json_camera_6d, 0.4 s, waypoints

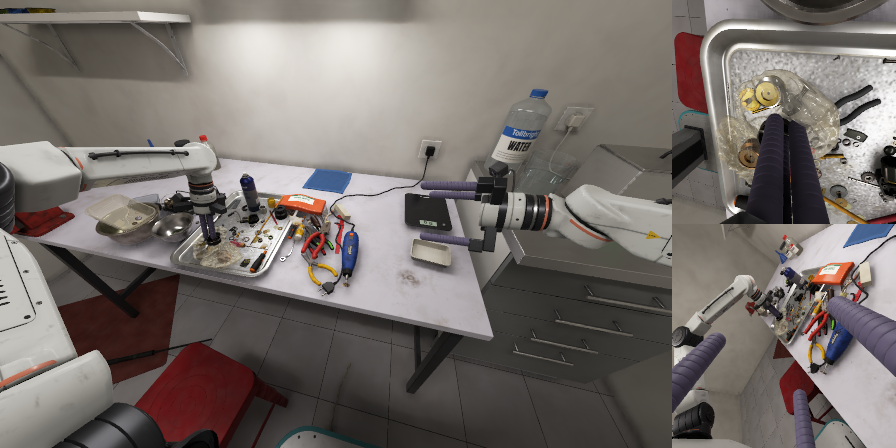R 200 -39 481, -86 -11 51, 50 -46 74, 116. L -416 35 741, -13 86 50, -10 -51 85, 9. Camera 1312, 0 -76 -65
{"right": {"position": [0.200, -0.039, 0.481], "rotation": [-0.153, -0.880, -0.450, 0.496, -0.462, 0.735], "gripper": 0.116}, "left": {"position": [-0.416, 0.035, 0.741], "rotation": [-0.987, -0.063, -0.150, -0.097, -0.514, 0.852], "gripper": 0.009}}

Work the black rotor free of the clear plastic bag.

{"right": {"position": [0.200, -0.039, 0.481], "rotation": [-0.152, -0.880, -0.451, 0.496, -0.463, 0.735], "gripper": 0.116}, "left": {"position": [-0.415, 0.039, 0.745], "rotation": [-0.983, 0.119, -0.141, -0.184, -0.638, 0.748], "gripper": 0.005}}
